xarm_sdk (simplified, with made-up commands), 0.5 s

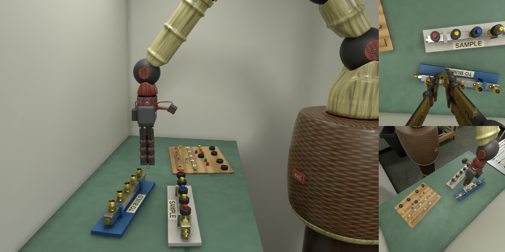R 629 -207 977, -1 0 -100, 25 97 -1, 13. Base. Camera 771 769 1333, -27 -93 -24, -96 27 3
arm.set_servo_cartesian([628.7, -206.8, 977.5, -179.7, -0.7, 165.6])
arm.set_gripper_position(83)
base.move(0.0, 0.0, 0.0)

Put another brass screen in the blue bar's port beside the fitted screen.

arm.set_servo_cartesian([708.3, -119.8, 975.3, -180.1, -0.4, 165.6])
arm.set_gripper_position(66)
base.move(0.0, -0.2, 0.0)
